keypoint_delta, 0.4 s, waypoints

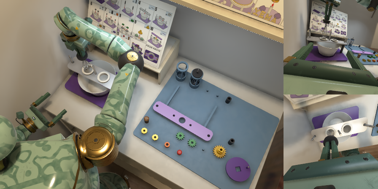R -305 939 668, 0 100 0, 87 0 -50, 7. L -428 1046 476, 70 -4 72, 72 1 -70, 110. Base. Camera 2025, -4 90 44, 100 4 0

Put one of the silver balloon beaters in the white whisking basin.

R499526499507500497495500503 L500500500 B500500500
